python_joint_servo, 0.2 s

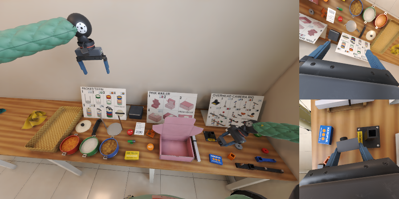R joints 64 86 -109 100 -57 45 -104, 480 -586 78, -1 54 -84, 100 1 -1, 57. L joints 98 54 -85 114 98 -98 61, 698 243 566, 0 0 -100, 0 100 0, 110. Torso joints 862. Base. Camera 143 -9 865, 72 -5 -69, -7 -100 0
right.servo_j([1.110, 1.504, -1.895, 1.751, -0.991, 0.786, -1.811])
right.gripper.move(0.057)
left.servo_j([1.702, 0.942, -1.482, 1.986, 1.717, -1.714, 1.060])
left.gripper.move(0.110)
torso.move(0.862)
base.move(0.000, 0.000, 0.000)

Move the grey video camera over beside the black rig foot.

right.servo_j([1.063, 1.528, -1.900, 1.722, -0.896, 0.646, -1.748])
right.gripper.move(0.047)
